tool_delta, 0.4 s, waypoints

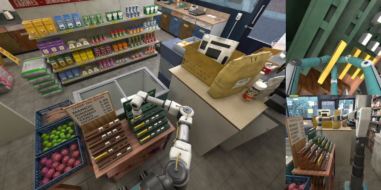R -61 993 548, -4 100 6, 51 7 -86, 9, tips 0 -13 200, 8 6 200, -7 6 200. Base. Camera 1186, 0 76 65, 100 0 0

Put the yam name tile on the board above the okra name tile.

R500501512500500500491t500518493i487488494m513487493
